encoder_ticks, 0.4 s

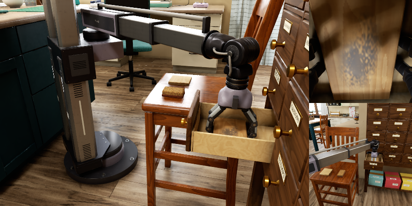R joints 84 221 232 0 -90 -39, 144 -928 656, 0 0 -100, 70 -71 0, 101, tips 18 -60 148, 18 57 147, -18 57 147, -18 -59 147. Torso joints 572. Camera -382 -1395 1069, 45 79 -42, 87 -50 -1
3006,221,232,2046,1024,1606,101,18,-60,148,18,57,147,-18,57,147,-18,-59,147,572

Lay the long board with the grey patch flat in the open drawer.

3006,221,232,2046,1024,1606,103,18,-61,147,18,58,147,-18,59,147,-18,-60,147,584
